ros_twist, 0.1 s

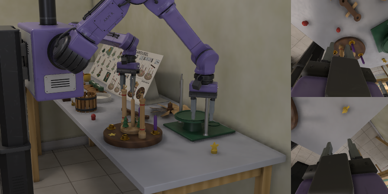R 499 -359 172, 0 0 -100, 79 -62 0, 52. L 418 135 168, -9 -10 -99, 70 -72 1, 36. Base. Camera -245 -1464 591, 41 87 -26, 90 -43 0

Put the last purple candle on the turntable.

right_twist: {linear: {x: 0.000, y: 0.000, z: 0.000}, angular: {x: 0.00, y: 0.00, z: 0.00}}
right_gripper: {position: 0.052}
left_twist: {linear: {x: -0.058, y: 0.231, z: -0.006}, angular: {x: 0.10, y: -0.07, z: 0.09}}
left_gripper: {position: 0.036}
cmd_vel: {linear: {x: 0.000, y: 0.000}, angular: {z: 0.00}}
